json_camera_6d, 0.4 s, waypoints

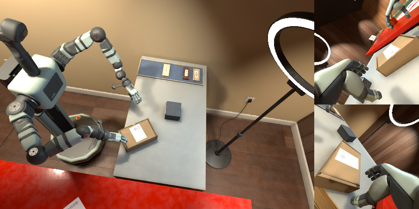R -235 222 1211, 9 50 86, 100 -3 -9, 65, tips 13 0 104, 18 78 105, 3 79 105, -10 78 102. L -156 -29 1368, 22 75 62, -65 -36 67, 62, tips 12 -2 105, 18 -77 106, 3 -77 105, -10 -77 102. Base. Camera 2179, 7 -50 -86
{"right": {"position": [-0.235, 0.222, 1.211], "rotation": [0.015, -0.866, 0.499, 0.996, -0.033, -0.087], "gripper": 0.065, "thumb": [0.013, 0.000, 0.104], "index": [0.018, 0.078, 0.105], "middle": [0.003, 0.079, 0.105], "ring": [-0.010, 0.078, 0.102]}, "left": {"position": [-0.156, -0.029, 1.368], "rotation": [-0.725, 0.551, -0.413, -0.653, -0.359, 0.667], "gripper": 0.062, "thumb": [0.012, -0.002, 0.105], "index": [0.018, -0.077, 0.106], "middle": [0.003, -0.077, 0.105], "ring": [-0.010, -0.077, 0.102]}, "base": [0.000, 0.000, 0.000]}

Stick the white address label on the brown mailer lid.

{"right": {"position": [-0.293, 0.281, 1.149], "rotation": [0.009, -0.867, 0.498, 0.982, -0.086, -0.168], "gripper": 0.066, "thumb": [0.013, 0.000, 0.104], "index": [0.017, 0.078, 0.105], "middle": [0.003, 0.079, 0.105], "ring": [-0.010, 0.079, 0.102]}, "left": {"position": [-0.158, -0.124, 1.387], "rotation": [-0.511, 0.717, -0.473, -0.842, -0.309, 0.442], "gripper": 0.067, "thumb": [0.012, 0.000, 0.105], "index": [0.018, -0.079, 0.106], "middle": [0.004, -0.079, 0.105], "ring": [-0.010, -0.080, 0.102]}, "base": [0.000, 0.000, 0.000]}
